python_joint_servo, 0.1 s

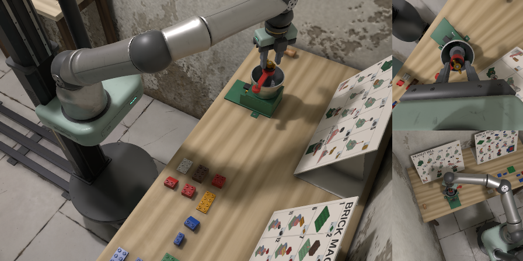R joints 5 56 77 74 127 -88 -76, 545 321 974, 0 0 -100, 65 76 0, 37. Torso joints 426. Camera 787 -477 1765, -32 48 -82, 86 51 -3
arm.servo_j([0.086, 0.970, 1.337, 1.284, 2.215, -1.544, -1.321])
arm.gripper.move(0.037)
torso.move(0.426)

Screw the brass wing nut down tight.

arm.gripper.move(0.000)
